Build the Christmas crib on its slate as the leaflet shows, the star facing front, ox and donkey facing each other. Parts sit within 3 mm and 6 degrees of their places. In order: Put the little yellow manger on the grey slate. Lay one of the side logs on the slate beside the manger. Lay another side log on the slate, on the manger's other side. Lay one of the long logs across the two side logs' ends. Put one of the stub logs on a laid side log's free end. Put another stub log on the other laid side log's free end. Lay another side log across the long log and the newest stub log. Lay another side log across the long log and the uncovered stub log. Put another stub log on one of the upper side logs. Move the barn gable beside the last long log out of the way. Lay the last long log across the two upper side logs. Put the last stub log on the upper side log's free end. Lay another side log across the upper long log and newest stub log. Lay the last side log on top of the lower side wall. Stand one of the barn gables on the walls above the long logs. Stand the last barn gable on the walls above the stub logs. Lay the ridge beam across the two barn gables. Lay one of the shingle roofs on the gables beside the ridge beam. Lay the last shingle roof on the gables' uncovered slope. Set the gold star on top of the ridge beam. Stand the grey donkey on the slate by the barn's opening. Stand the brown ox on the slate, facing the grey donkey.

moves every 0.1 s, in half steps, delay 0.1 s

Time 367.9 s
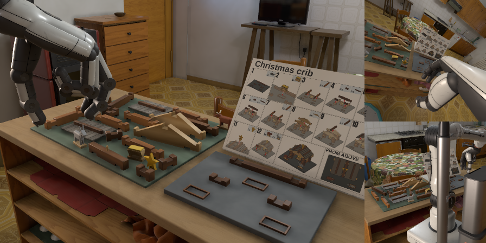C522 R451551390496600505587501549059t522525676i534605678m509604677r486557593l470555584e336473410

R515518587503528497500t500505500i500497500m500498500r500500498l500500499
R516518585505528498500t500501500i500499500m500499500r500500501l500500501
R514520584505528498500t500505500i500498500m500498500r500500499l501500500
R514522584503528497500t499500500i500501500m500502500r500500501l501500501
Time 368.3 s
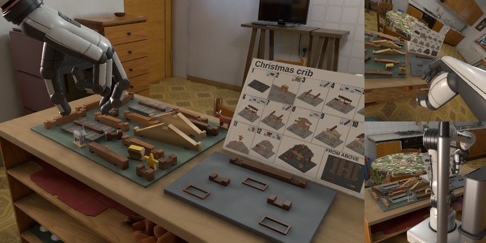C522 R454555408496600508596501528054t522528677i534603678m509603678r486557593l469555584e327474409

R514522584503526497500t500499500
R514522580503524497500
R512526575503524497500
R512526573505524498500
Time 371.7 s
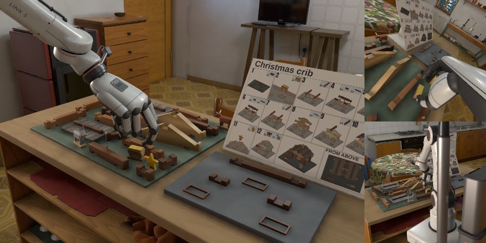C522 R469603468505599514591501459056t522528677i534604678m509605678r486557594l470555584e366475419

R498534499
R498524499t500503500i500498500m500498500
R498514499t500505500i500495500m500495500
R498512499t500505500
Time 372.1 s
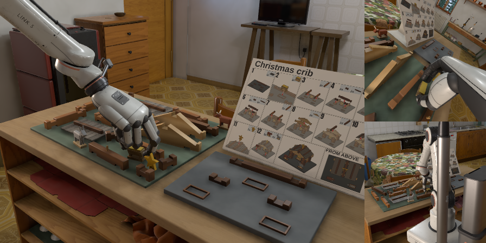C522 R469610468505599514591501459053t522529677i534603678m509604678r486557594l470555584e371477423

Rt500504500i500495500m500495500
Rt500504500i500495500m500495500
Rt500499500i500495500m500495500
Rt500501500i500499500m501500500
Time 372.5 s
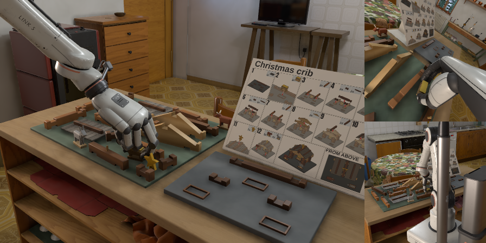C522 R469611468506599514591501459043t522533677i534597678m509598678r486557594l470555584e372478423

Rt500506499i499499500m500500499r500500499l500500499
R501490498t501511498i499498499m500499499r500500496l500500497
R501478498t501511498i499496499m500496499l501500496
R506462496i500495499r500500496l501501496
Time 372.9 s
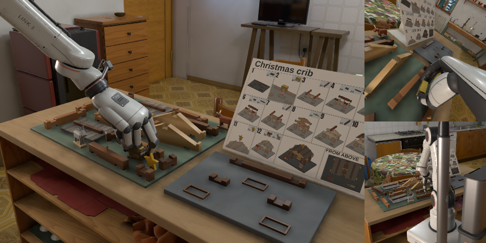C522 R469610468506599514591501459042t522535676i533598678m509598678r486557591l470556582e372478423

R517452490498502499500i500494499m500495499r500500496l501501496
R545446480496504500500r500500496l501501497
R569450471493506501500r500501496l500501497
R587462464493506501500r500501496l500501497
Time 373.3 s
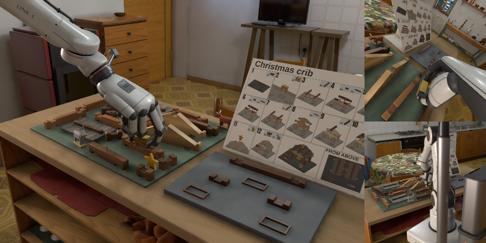C522 R476600465506599512590500457041t522535676i534597678m509597678r486557586l470557577e369476421

R593472461494506499500
R595482460492508499500r499501497l500501497
R593486460492508499500
R595492460492508499500r500502498l500501498
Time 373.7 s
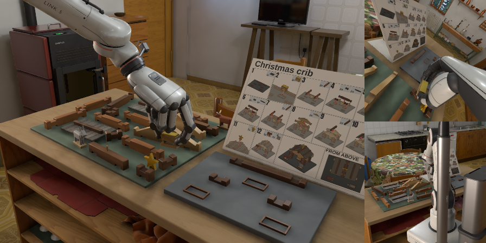C522 R496595457505600507588499453041t522535676i534597678m509597678r486558582l469558574e379480422

R596496459493508497500
R596500459491508496500r500502499l500501499
R596502459491508496500
R595508460490508498500r499502499
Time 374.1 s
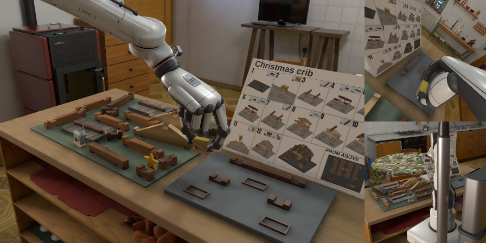C522 R517594447505600500585496448041t522535676i534597678m509597678r486560580l469559572e393488424

R595512460492508499500
R595518462493508497500
R591522461493508497500
R577532468493506497500
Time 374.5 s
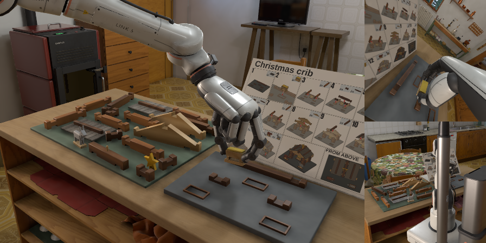C522 R538598438503600495582495443041t522535676i534597678m509597678r486561580l469560572e409502426

R557536474493504495500
R532530487495502496500
R511520496
R500508500
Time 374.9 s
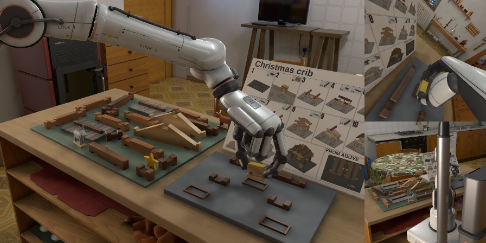C522 R548605434502600491581493441041t522535676i534597678m509597678r486561580l469560572e420516427

hold
hold
hold
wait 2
R497496501
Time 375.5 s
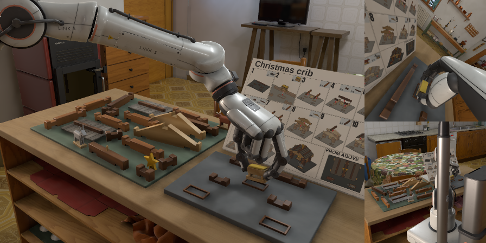C522 R548606434504600491581492441041t522535676i534597678m509597678r486561580l469560572e420516427

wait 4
Rt502510499
hold
hold
hold
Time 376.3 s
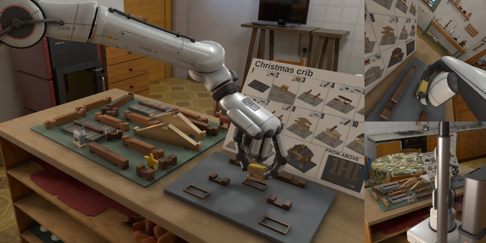C522 R548605434504600491581492441041t522535677i534597678m509597678r486561580l469560572e420516427

R494496498500504500500
R494498498499506497500
R496502498
R496506498
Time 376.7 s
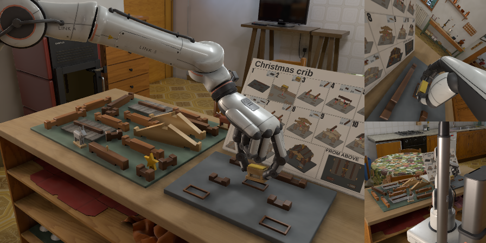C522 R548606434505599490579491439041t522535677i534597678m509597678r486561580l469560572e420516427

R496508498
R498508499
R498504499
R497500501
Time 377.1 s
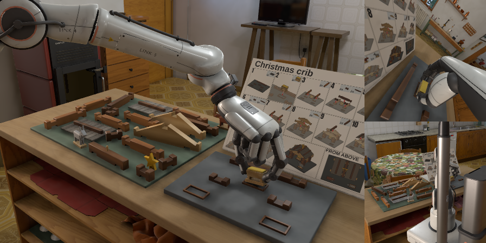C522 R548608433505599490579490439041t522535677i534597678m509597678r486561580l469560572e420517428

R495498502502500501500
R495498502506500501500
R495498496516500498500
R497500488524500495500
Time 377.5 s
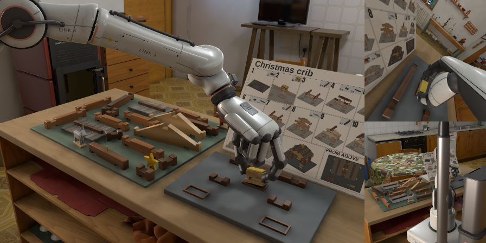C522 R548608434504600493579492439041t522535677i534597678m509597678r486561580l469560572e420517427

R496502485528500495500
R496502485527500494500
R497500488517500496500
R497500492507500499500t501507498i499496499m500497499
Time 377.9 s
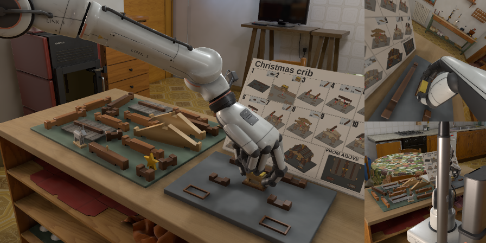C522 R547609432508599512579501438041t522535677i534597678m509597678r486561580l469560572e418511421

Rt500502500i500499500m500499500
Rt500499500i500501500m500501500
R498498499t500499500i500501500m500501500
Rt500499500i500502500m500502500
Rt500498500i500503500m500503500
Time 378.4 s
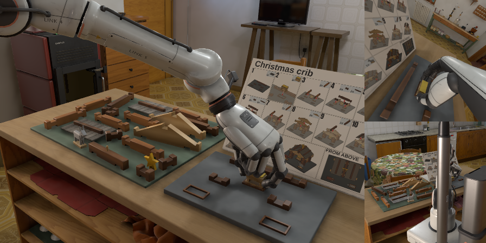C522 R547609432508599513579502438044t522533677i534599678m509599678r486561580l469560572e418510420

Rt500494500i500505500m500506500r500499502l500499502
Rt500493500i500507500m500507500r500500505
Rt499495500r500497508l501497507
Ri499502500r500499505l502496506
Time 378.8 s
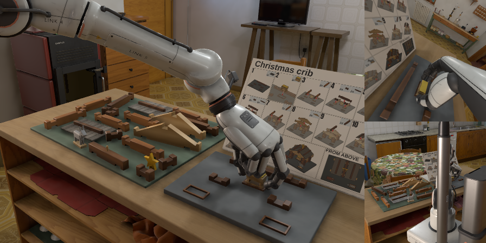C522 R548610432508599513579502438056t522528677i534604678m509605678r486560582l468559574e418510420

Rr500496506l501498507
Rr500498505l501500505
Rt500501500
Rr500500503l501500502
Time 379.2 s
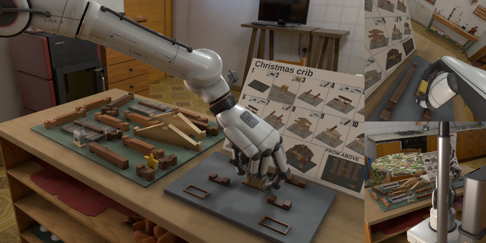C522 R548610432508599513579502438060t521525677i533607678m509607678r486556591l469556582e418510420

Rr500500502
hold
hold
R498484499
R498470499t500504500i500496500m500497500
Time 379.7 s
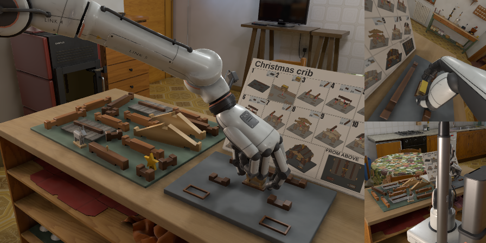C522 R547609432508599513579502438059t522526677i533607678m509607678r486557594l470555584e418510420

R497456503500498500500t500510500i500491500m500491500
R493456512500496500500t500513500i500487500m500488500
R483458540499486502500t500512500i500488500m500487500
R472464571497474501500t500504499i500497499m500498499
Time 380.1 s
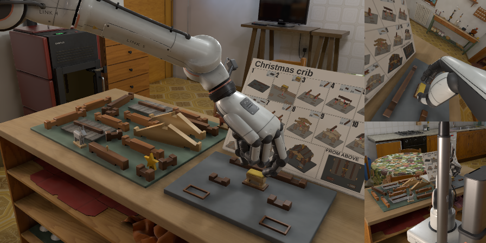C522 R547601434508599513580501440036t522538677i533595679m509596678r486557594l470555584e416507420

R465470592496466500500t500507498i500496499m500496499r500501497l500500498
R463478597497464503500t500500499i500499500m500499500r500501500l500500501
R461486596497464503500t500503500i500497500m500497500r500501500l501500500
R463490597497464501500t500505499i500496499m500497499r500501497l501501497
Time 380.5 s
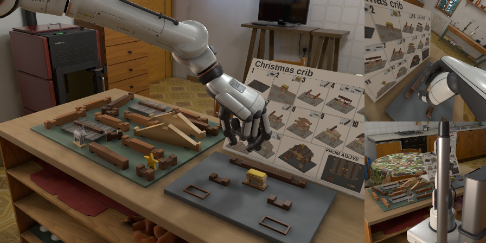C522 R540596454503599511593501462027t522543676i533591678m509592678r486557593l470555584e411502424

R462492599497464501500t500508499i500495499m500496499r500500496
R460492598497464501500t500498500i500501500m500500501r500499502l500500502
R460494598500464500500t499495501i500503501m500501501r500500503l500500503
R462496599500464500500r500500503l500500502
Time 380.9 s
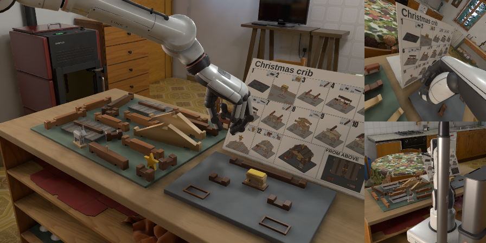C522 R533595472500600509599501485018t522548675i533587677m509589677r486557591l470556582e407501430

R463500597498464499500t500498501l500499501
R460500598498464499500
R460502598498464499500
R462502599498464499500
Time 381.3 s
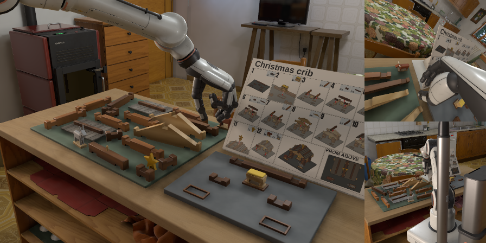C522 R524595496498600505599501515025t521543677i533590678m509590678r486557594l470555585e405501435

R460504598500464500500
R460506598500464500500
R461510596499464497500
R460514598501464498500
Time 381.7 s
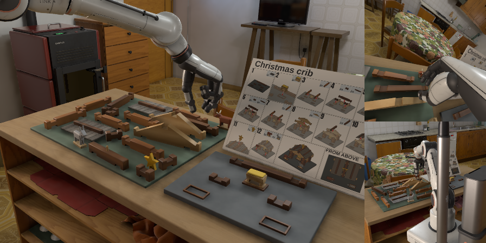C522 R516597518498600502591501541025t521543677i533590678m509590678r486557594l469555585e405506442

R460516598501464498500
R463520595501466498500
R467526582501470498500
R473530563501476498500
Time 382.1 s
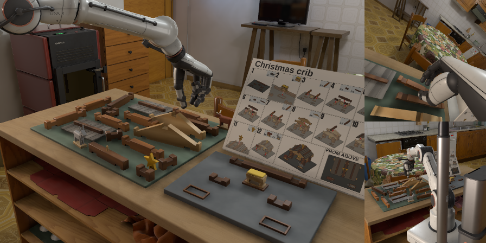C522 R509600536499600500579501562025t521543677i533590678m509590678r486557594l469555585e406514451

R484526537503486499500
R494520515
R499510502
R498502499502500501500
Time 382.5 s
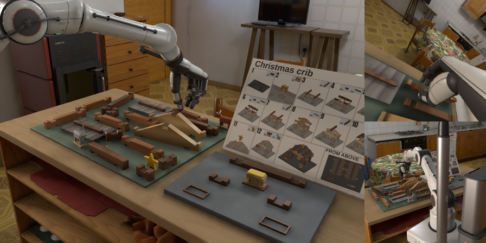C522 R506606546500600500571501570025t521543677i533590678m509590678r486557594l470555585e407520455

hold
hold
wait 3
R499498497
hold
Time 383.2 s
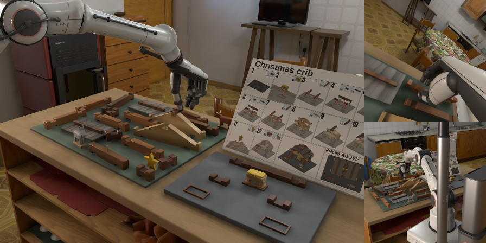C522 R506606546499600500571500571025t521543677i533590678m509590678r486557594l470555585e408520455

hold
R498498499
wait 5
R501500498
R502502496
R502508496
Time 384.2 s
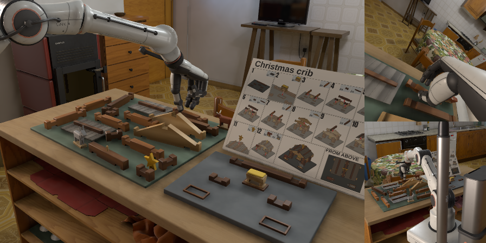C522 R506607546499600500571500571025t521543677i533590678m509590678r486557594l470555585e408521455

R499512497
R498516499
R498514499t500503500i500497500m500497500
R498510499t500505500i500495500m500495500
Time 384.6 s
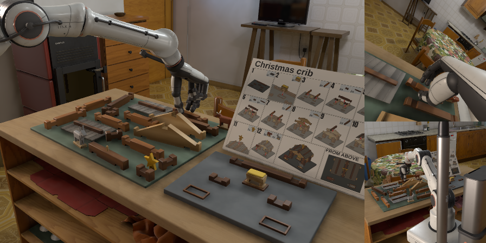C522 R507610545499600500571501571025t521543677i533590678m509590678r486557594l470555585e408522455

R496506498t500505500i500495500m500495500
Rt500505500i500495500m500495500
R498500499t500501500i500499500m500499500
Rt500505498i500498499m500498499r500500499l501500499
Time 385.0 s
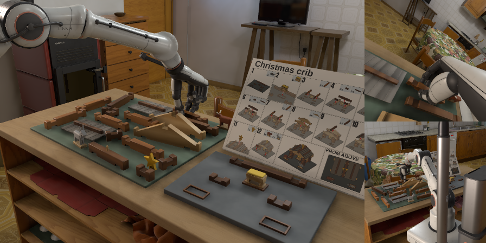C522 R507611545499600500571500571017t521546677i534585678m509585678r486557594l470555585e409522455

Rt501509497i499497498m499497498r500500496l501501496
R499496497t501512497i499496499m499496498
R499484497i499496499r500500496l501501496
R498468495t501510497i499495498m500495498r500500496l501501496
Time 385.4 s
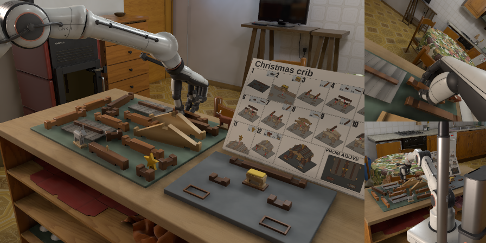C522 R507612545499600500571500571016t521548677i533585678m509585678r486557590l470556582e409522455

R503446482501506498500r500500496
R509432463500516500500r500501496l500501497
R517434440498526499500r500501496l500501497
R524446423497532501500
